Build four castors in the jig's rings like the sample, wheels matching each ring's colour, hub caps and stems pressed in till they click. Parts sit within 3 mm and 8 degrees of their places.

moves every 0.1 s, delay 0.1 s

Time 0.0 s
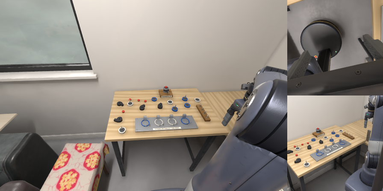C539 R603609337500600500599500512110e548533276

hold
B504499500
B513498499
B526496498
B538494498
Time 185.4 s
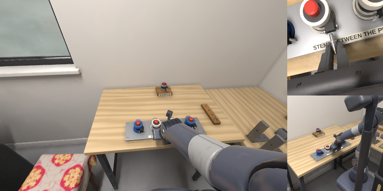C539 R521640340495588547599500512010e538531252

R500499504
hold
hold
hold
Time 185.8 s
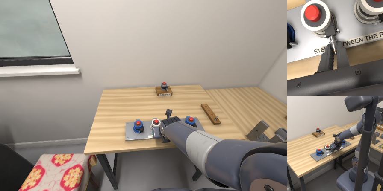C539 R521640342495588547599500512010e537531254

hold
hold
R501500500
R501500501
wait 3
R500500504
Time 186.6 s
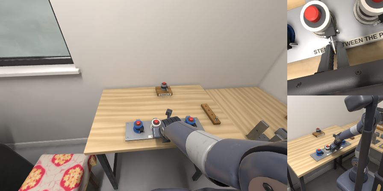C539 R521640342495588547599500512010e537531255

R500500508
R500501509
R499501508
R499502508
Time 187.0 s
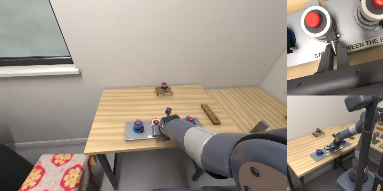C539 R521640345495588546599500512010e537531258

R499503510
hold
hold
R499500504
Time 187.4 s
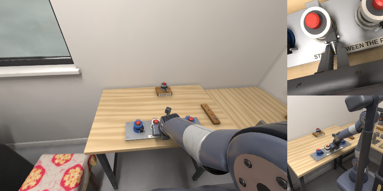C538 R521641346495589546599499512010e536531260

R499499500501500501512
R499499500
R500499500
hold
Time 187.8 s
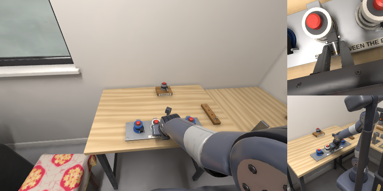C539 R521640345494589546599500512022e537531258

R501498499
R501493496
R501486494500500500505
R505479494497498499500
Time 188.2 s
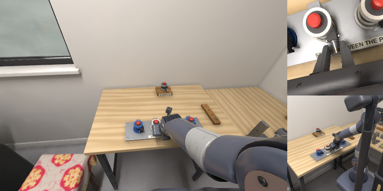C539 R521638344494588546599500512022e537531256

R511475498492496499500
R524478505486493498500
R536485510481489496500
R543491513479488495500
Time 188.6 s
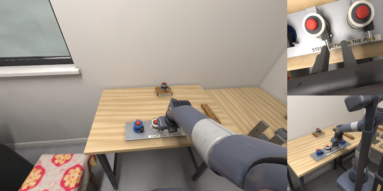C539 R529629344494595532598500521027e537531251

R546494513478488494500
R547495513478487493500
R547494514479487492500
R548494514480488490500
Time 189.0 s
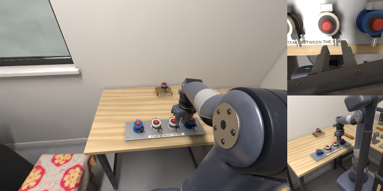C539 R548625350500600500592500539027e537531272

R549493514480488489500
R548493514480488489500
R548493515481487488500
R549492515482487486500
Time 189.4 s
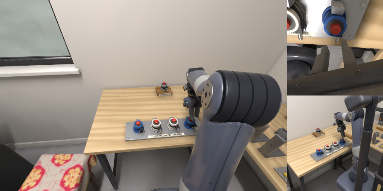C539 R568622357518594472583501556027e542536293

R549491515483487485500
R549491516483487485500
R549493517484487484500
R549500517485487483500
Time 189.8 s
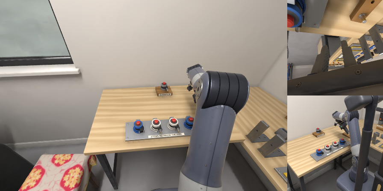C539 R589618364543579456571501570027e546545310

R545508516485487482500
R534520512487488483500
R523528508489488485500
R512526504493491489500
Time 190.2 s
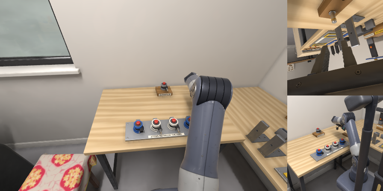C539 R606623370568555451558501581027e549555323

R504519502497496494500
R500510500
hold
hold
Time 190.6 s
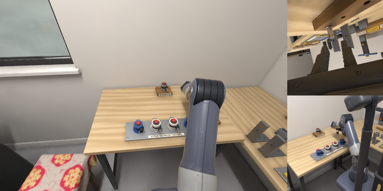C539 R608630371575547453553500584027e549560328

hold
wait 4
R502504497
R504509495500499500500
R505512495
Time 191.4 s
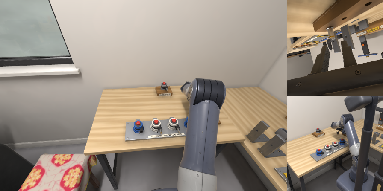C539 R609632371575547453553500585027e550560328

R504513496
R502512498
R501510499500500500473
R500505499
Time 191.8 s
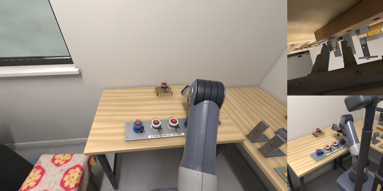C539 R610637370575547454553500585027e551562329

hold
hold
hold
hold
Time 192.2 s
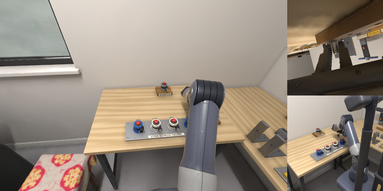C539 R610638370575547454553500585012e551563329

hold
hold
R500498499
R500492499
R500483499501501500500
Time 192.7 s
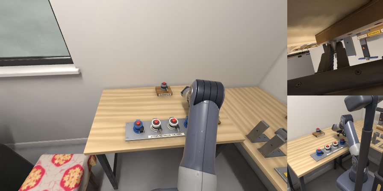C539 R610638370575547454553500585010e551562329

R497473499503503503500
R492468496505505507500
R477470491508508511500
R463477486510510513500
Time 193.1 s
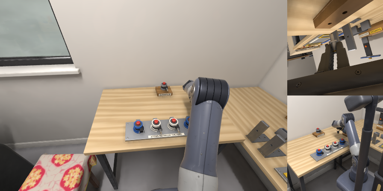C539 R608628369571553453556499583010e550557324

R452486484512511515500
R446493482513511515500
R444498481513511515500
R443499482514512514500
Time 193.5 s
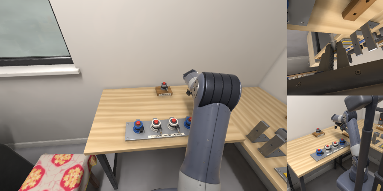C539 R589621362550574455568499574010e545547312

R443499483516512514500
R443499482516512513500
R445498483516512512500
R444498484517512512500
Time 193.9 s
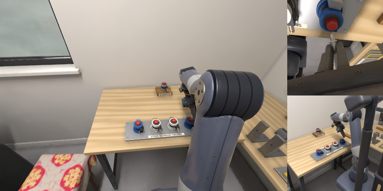C539 R565621354527590467579499561010e540537296

R444497484518512511500
R444497484518512510500
R446497485518512510500
R446497486518512509500
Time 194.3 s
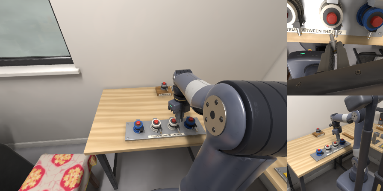C539 R541619347507599489589499546010e536532275

R447496486519511508500
R447496486519511507500
R447498485519511506500
R450502486519511505500
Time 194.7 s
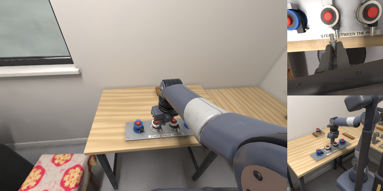C539 R518618341496599517595499530010e538531254

R457510489518510504500
R466518491516509503500
R479520495510506503500
R490518497505502502500
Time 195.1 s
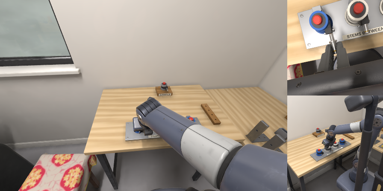C539 R499622335495590542599499514010e545532248

R497511499
hold
hold
hold
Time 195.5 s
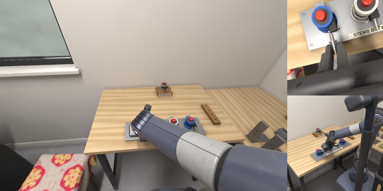C539 R497627335494588546599500512010e545532251

hold
hold
R501500502
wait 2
R501500500
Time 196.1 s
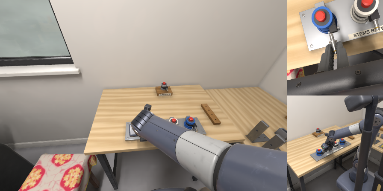C539 R497627335494588546599500512010e544532251

hold
R501501500
R500508501
R500517501
R500523502
R501525502
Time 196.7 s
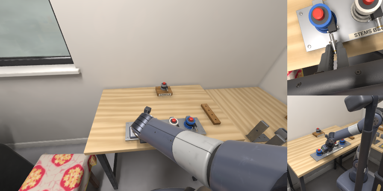C539 R497632335495589546599500512010e543531253

R500521503
R500514505
R500507507
R500502508
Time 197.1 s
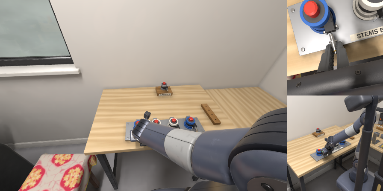C539 R497640337495589546599500512010e537531260

R500499505
R500499503501500501500
hold
hold
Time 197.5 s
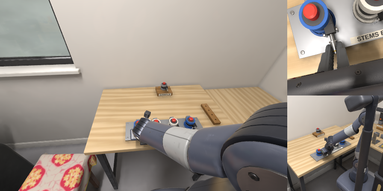C539 R497640339494588546599500512010e536531262

R499499507
R498500511
R499501511
R500501507
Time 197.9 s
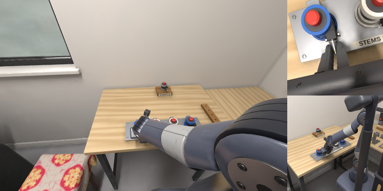C539 R496640341494588547599500512010e535531264

R499502508
R499503509
R499502509
R499502509
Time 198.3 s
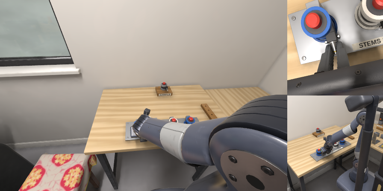C538 R496640343494589546599500512010e534531266

hold
hold
R499500504
R499499500501501500512
R500499500
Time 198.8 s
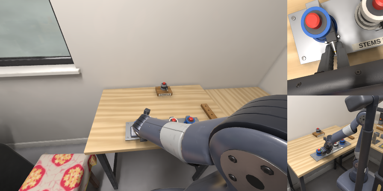C538 R496640343494589546599500513010e534531265

R500499500
hold
R501498499
R501493497
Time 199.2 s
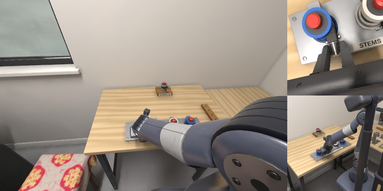C539 R496640342495588546599500512022e534531264

R502487493
R505479492
R509473492500500500540
R514467493500500500540
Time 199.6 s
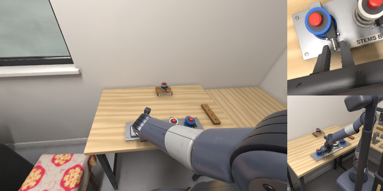C539 R497635340495588547599500512022e538531258

R518463493500500500540
R519463494500500500540
R517465494500500500540
R513474496500500500540
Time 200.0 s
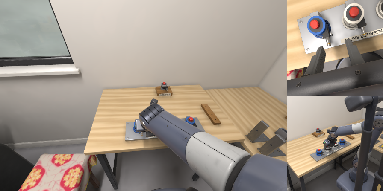C539 R504619337494588547599500512048e547533244

R509483498500500500540
R505492500500500500534
R502497500
hold
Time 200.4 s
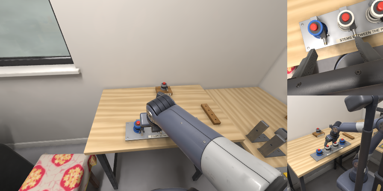C539 R508611335494588547599500512084e549535237

hold
hold
hold
hold
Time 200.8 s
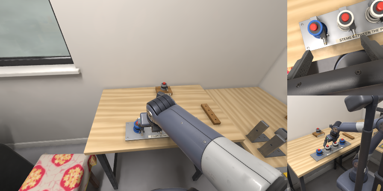C539 R508611335494588547599500512100e549535237

hold
hold
hold
hold
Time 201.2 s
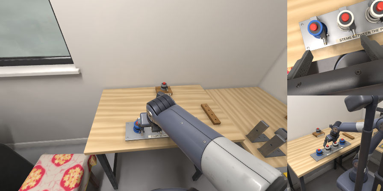C539 R508611335494588547599500512100e549535237

hold
hold
hold
hold
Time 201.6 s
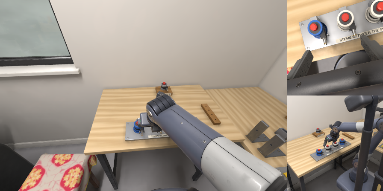C539 R508611335494588547599500512100e549535237

done
